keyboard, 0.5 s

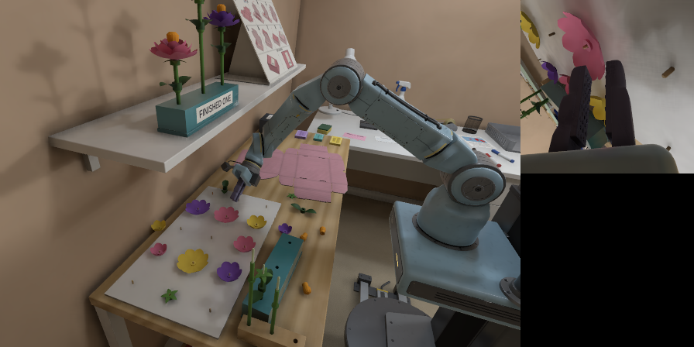R -50 502 718, -39 67 -63, 22 74 64, 14. Base. Camera 535, 3 50 87, 100 -6 0

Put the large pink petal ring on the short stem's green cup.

> a6 f6 s9
